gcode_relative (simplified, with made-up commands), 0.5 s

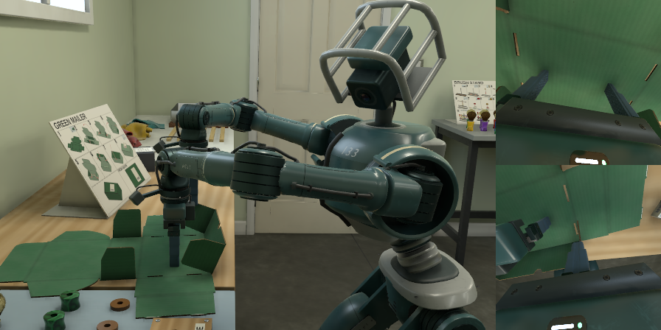R 457 -111 95, 1 0 -100, 3 -100 0, 0. L 501 17 15, 1 0 -100, 1 -100 0, 107. Base. Camera 462 1113 481, -11 -97 -23, -99 11 2

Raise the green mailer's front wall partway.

T1 G91 G1 X19.5 Y0.1 Z27.3 A0.1 B-1.3 C-0.1 S0.4
T2 G91 G1 X0.0 Y0.0 Z0.0 A0.0 B0.0 C0.0 S107.8
